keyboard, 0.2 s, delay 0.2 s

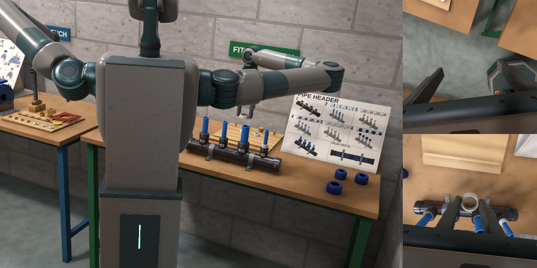R 231 528 1690, 0 100 1, 89 1 -46, 45. L -620 538 1746, 0 100 0, 100 0 6, 128. Base. Camera 717, 3 35 94, 100 -8 0

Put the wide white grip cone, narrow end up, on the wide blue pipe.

R> f4 s29 x10
